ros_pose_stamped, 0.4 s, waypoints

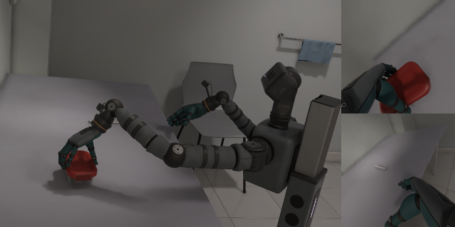R 509 -75 824, 16 81 -57, 90 -36 -26, 96, tips 15 -12 123, 21 106 124, 4 106 125, -13 107 122, -28 104 102. L 534 510 812, -8 5 -100, -58 -82 1, 94, tips 15 10 124, 21 -99 124, 4 -99 125, -13 -100 122, -27 -91 108. Camera -399 1562 1535, 47 -81 -34, -83 -54 15
right_pose: {position: {x: 0.5089, y: -0.0750, z: 0.8236}, orientation: {x: -0.766, y: -0.445, z: -0.307, w: 0.349}}
right_gripper: {position: 0.0960}
right_thumb: {thumb_x: 0.0149, thumb_y: -0.0120, thumb_z: 0.1231}
right_index: {index_x: 0.0211, index_y: 0.1056, index_z: 0.1242}
right_middle: {middle_x: 0.0039, middle_y: 0.1063, middle_z: 0.1253}
right_ring: {ring_x: -0.0125, ring_y: 0.1067, ring_z: 0.1216}
right_little: {little_x: -0.0282, little_y: 0.1043, little_z: 0.1022}
left_pose: {position: {x: 0.5341, y: 0.5102, z: 0.8116}, orientation: {x: -0.952, y: 0.301, z: 0.045, w: 0.010}}
left_gripper: {position: 0.0941}
left_thumb: {thumb_x: 0.0147, thumb_y: 0.0100, thumb_z: 0.1236}
left_index: {index_x: 0.0206, index_y: -0.0988, index_z: 0.1245}
left_middle: {middle_x: 0.0037, middle_y: -0.0993, middle_z: 0.1250}
left_ring: {ring_x: -0.0126, ring_y: -0.0998, ring_z: 0.1217}
left_little: {little_x: -0.0272, little_y: -0.0913, little_z: 0.1084}

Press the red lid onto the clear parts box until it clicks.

right_pose: {position: {x: 0.5100, y: -0.0739, z: 0.8234}, orientation: {x: -0.766, y: -0.445, z: -0.307, w: 0.349}}
left_pose: {position: {x: 0.5345, y: 0.5107, z: 0.8136}, orientation: {x: -0.952, y: 0.301, z: 0.050, w: 0.007}}
left_gripper: {position: 0.0788}
left_thumb: {thumb_x: 0.0166, thumb_y: -0.0320, thumb_z: 0.1267}
left_index: {index_x: 0.0209, index_y: -0.0742, index_z: 0.1259}
left_middle: {middle_x: 0.0047, middle_y: -0.0848, middle_z: 0.1249}
left_ring: {ring_x: -0.0122, ring_y: -0.0948, ring_z: 0.1225}
left_little: {little_x: -0.0271, little_y: -0.0913, little_z: 0.1089}
